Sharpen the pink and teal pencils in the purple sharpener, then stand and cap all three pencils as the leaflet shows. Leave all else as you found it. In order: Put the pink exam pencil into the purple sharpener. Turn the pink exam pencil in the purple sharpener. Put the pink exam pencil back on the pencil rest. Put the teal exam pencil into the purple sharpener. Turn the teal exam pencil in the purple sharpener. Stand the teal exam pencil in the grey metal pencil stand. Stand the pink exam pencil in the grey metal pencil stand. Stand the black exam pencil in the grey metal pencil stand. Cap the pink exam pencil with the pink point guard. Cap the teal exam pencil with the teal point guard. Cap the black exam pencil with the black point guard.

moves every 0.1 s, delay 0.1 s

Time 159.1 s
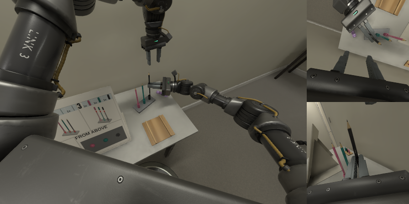C552 R494602362400500509509500600006e600586301 L502576377501600499414500448047e461500327 E514552

R499500499
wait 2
R499501501
R497503501
R498504500
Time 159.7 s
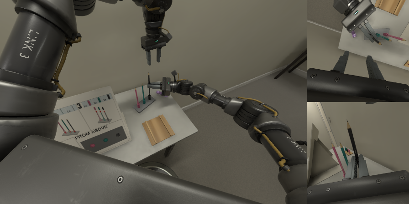C552 R493603362400501509509500600006e600586301 L502576377501600499414500448047e461500327 E514552

R499504500
R500503500
R500504500
R500505500
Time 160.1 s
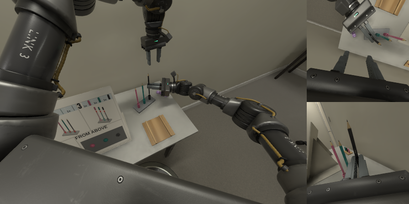C552 R493604362400501509509500600006e599587301 L502576377501600499414500448047e461500327 E514552

R500507500
R500510500
R500500501
hold
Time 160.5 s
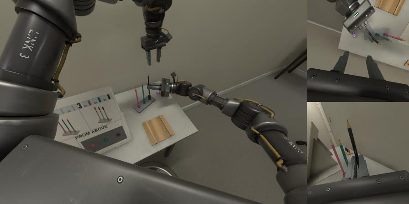C552 R493605362400499509509500600006e598588301 L502576378501600499414501448047e461500328 E514552

R500497501500500500500
hold
hold
hold
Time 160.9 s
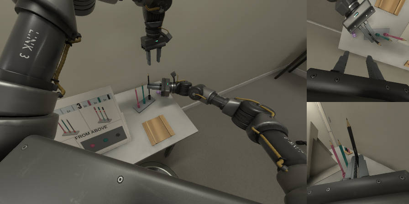C552 R493604362400500509509500600006e599587301 L502576377501600499414500448047e461500327 E514552

hold
R500499499
R500497498
hold
R501498498
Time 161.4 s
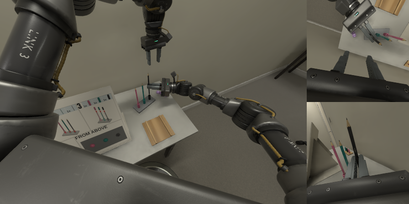C552 R493604361400500509509500600006e599587301 L502576377501600499414500448047e461500327 E514552

hold
hold
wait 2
R500500500501500501500
R500501500
